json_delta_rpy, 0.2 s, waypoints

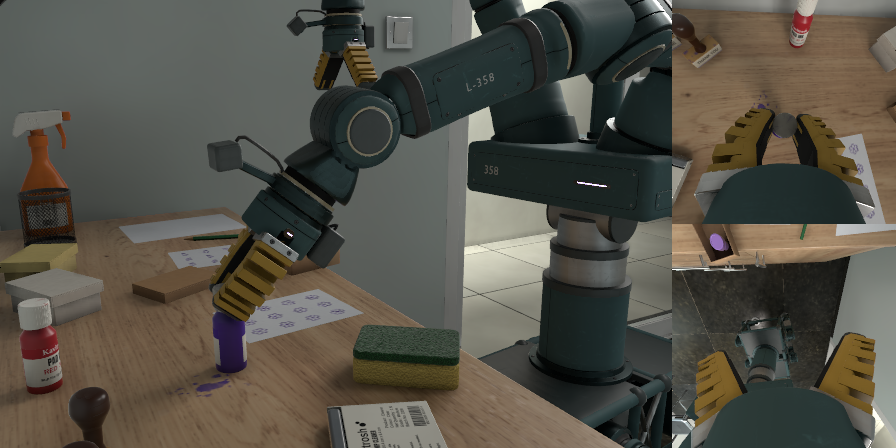R 464 -205 253, 0 0 -100, 0 -100 0, 87. L 855 168 74, 60 -20 -78, -32 -95 0, 22. Camera 1072 672 268, -54 -81 -23, -83 56 -2

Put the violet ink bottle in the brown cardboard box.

{"right": {"position": {"x": 0.1, "y": 0.0, "z": 0.0}}, "left": {"position": {"x": -4.6, "y": -5.6, "z": 17.0}, "rotation": {"roll": 0.1, "pitch": 0.1, "yaw": 0.0}, "grip": 0.19}}
